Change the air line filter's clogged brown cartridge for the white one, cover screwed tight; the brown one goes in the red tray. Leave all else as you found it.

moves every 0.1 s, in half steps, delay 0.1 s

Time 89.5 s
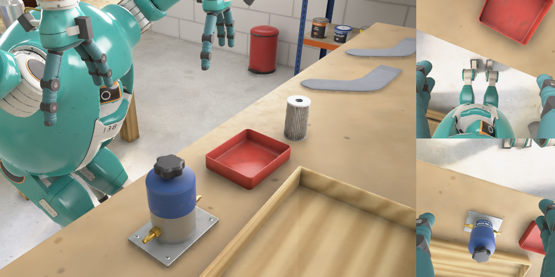C532 R444569397501600500534500594126t500425646i512574647m488574647e373530380 L502571455500600500467500406126t500575645i512426647m488426647e508529529

hold
B501498500
B502493500
B504487500
B505480500
B507474500
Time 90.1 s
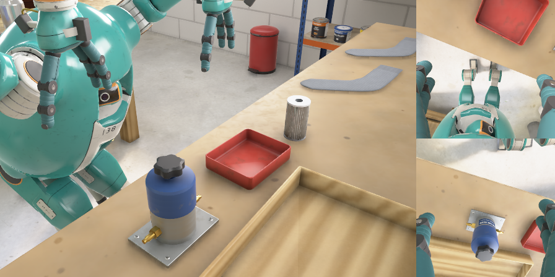C532 R443569392501600499534500594126t500425646i512574647m488574647e373530375 L502571450500600500467500406126t500575645i512426647m488426647e507529523

B508470500
B509467500
B510466500
B510466500
B509468500
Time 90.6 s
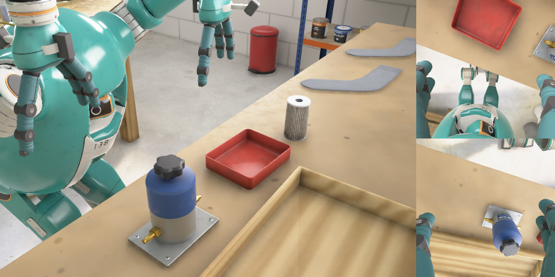C532 R442569374501600500534500594126t500425646i512574647m488574647e372530357 L501571431500600500467500406126t500575645i512426647m488426647e506529505

B508471500
B507475500
B506479500
B504485500
B502493500
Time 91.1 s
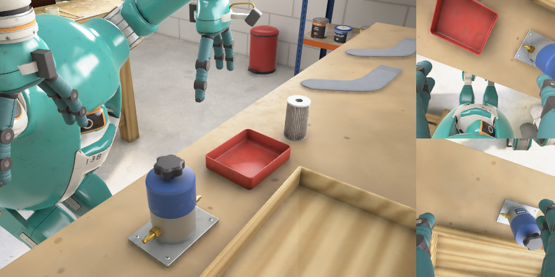C532 R441569360501600500534500594126t500425646i512574647m488574647e371530343 L500571418500600500467500406126t500575645i512426647m488426647e505529492

hold
hold
hold
hold
hold
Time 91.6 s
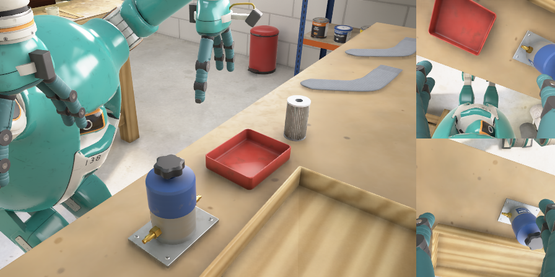C532 R441569360501600500534500594126t500425646i512574647m488574647e371530343 L500571418500600500467500406126t500575645i512426647m488426647e505529491

hold
hold
R510502504t500508500i500492500m500492500 L506500510t500492500i500508500m500509500
R524506509t500512500i500488500m500488500 L515500521t500488500i500512500m500512500
R545510518500498500500t500511500i500489500m500489500e542478502 L528500541t500489500i500511500m500511500
R563514525t500509499i500490499m500490499e560472503 L538500554t500491500i500505500m500504500
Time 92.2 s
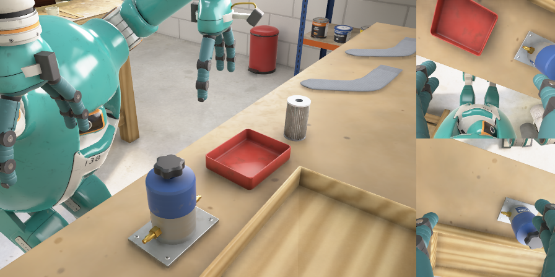C532 R444570361501600500534500594113t500434646i512564647m488564647e375527344 L502571421500600500467500406113t500566646i512436647m488436647e506529496

R581518533500498500500t500507500i500489500m500489500e575460519 L543502562t500495500i500504500m500504500
R594520538500496500500t500506500i500489500m500489500e587460526 L541502560t500501500i500504500m500504500
R600522540t500506500i500488500m500488500e599470522 L532500547t500501500
R598522538502496498500t500507500i500490500m500490500e599484516 L521500527t500499500
R587520532502496498500t500507500i500496500m500496500e589496512 L508500512t500492501i500506501m500506501
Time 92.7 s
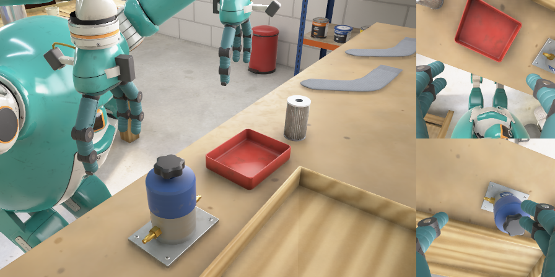C532 R468575371499600499531501595086t500445646i512548647m488548647e400519349 L511571435500600499467499406103t500562646i512442647m488442647e509532509

R573518529t500508500i500497500m500497500e576506509 Lt500498500i500500499m500500499
R551512522t500503500i500499500m500499500e556512500 Lt500493500i500506500m500506500
R531506513t500505500i500492499m500492499e534514493 Lt500502499i500497499m500497499
R514502505t500501500i500499500m500499500
Rt500504500
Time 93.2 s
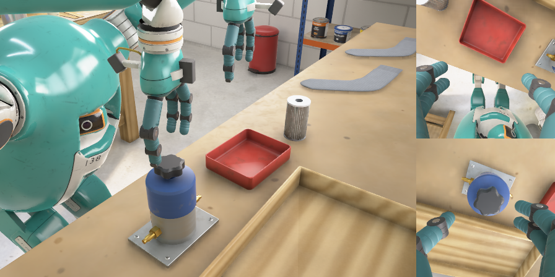C532 R483578377500600500530500596071t500453646i512541646m488541646e413521350 L512571436500600500467500406095t500556646i512445647m488445647e509532509

Ri500502500m500502500
Ri500501500m500501500
hold
R500504500500504500500
R498510500500512500500e504508490
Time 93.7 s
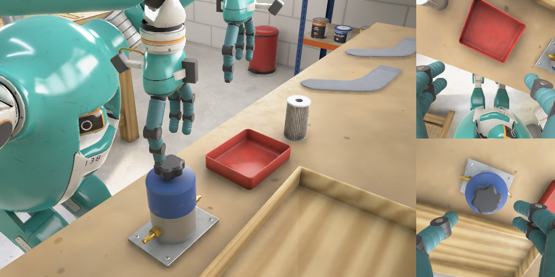C532 R483579377500600500531500595070t500456646i512543647m488543647e413521350 L512571436500600500467500406100t500558646i512442646m488442646e509532509

R496518500500522500500e503514484
R494526500500532500500t500504500i500496500m500496500e503516484
R494530502500536500500i500495500m500495500e502510490
R496534504500536500500t500500499i500499500m500499500
R496534502500526500500t500509498i500493499m500493499
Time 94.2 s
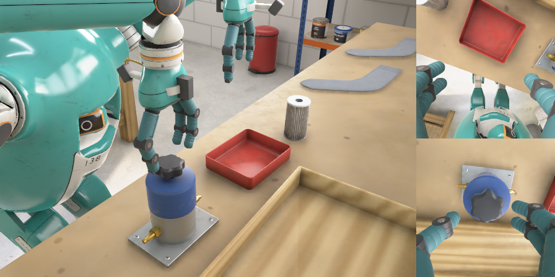C532 R482586378500600500556500583064t500459646i512539647m488539647e414523347 L512571436500600500467500406100t500558646i512442646m488442646e509532509

R498528500500516500500t500503500i500497500m500497500
R500520500502510500500t500511500i500489500m500489500
R500512500t500511501i500488501m500488501
Rt500512500i500488500m500488500
Rt500505499i500497499m500497499
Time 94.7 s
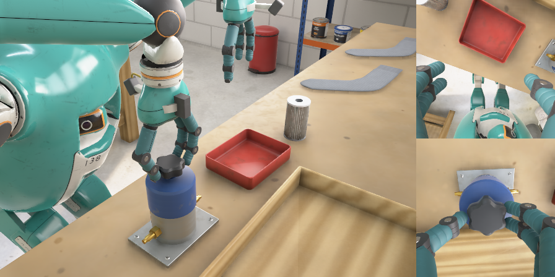C532 R481590378500600500563500578041t500470646i512528647m488528647e414524347 L512571436500600500467500406100t500559646i512442646m488442646e509532509

Rt500516495i500490497m500490497
Rt500528489i500480493m500480493
Rt500532486i500476492m500476492
Rt500534485i500473491m500474491
hold
R500500500500490500500
R500500500500476500500i500474491
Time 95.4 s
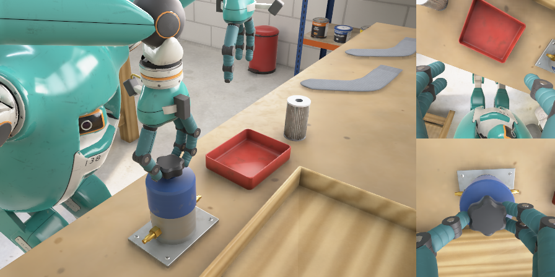C532 R481591378500600501560500580037t500472645i512527646m488526646e414524347 L512571436500600500467500406100t500558646i512442646m488442646e509532509

R500498500500456500500
R498498500500440500500
R496498500500422500500t500531486i500472490e505516486
R494498502500406500500
R494498500500394502500
